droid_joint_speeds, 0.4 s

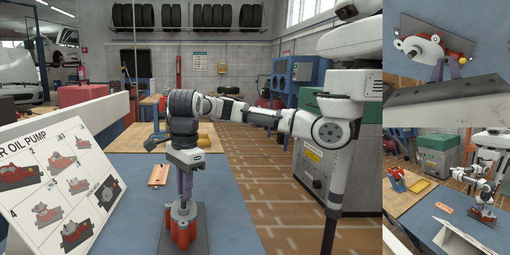R joints 32 94 -79 109 98 -100 -139, 667 182 86, 0 0 -100, 61 -79 0, 16. Torso joints 534. Base. Camera 605 741 383, 8 -97 -23, -100 -8 0

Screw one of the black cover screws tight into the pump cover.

[0.00, -0.01, 0.00, 0.00, -0.01, -0.01, -0.07, 0.94, 0.000, 0.000, 0.000, 0.000]
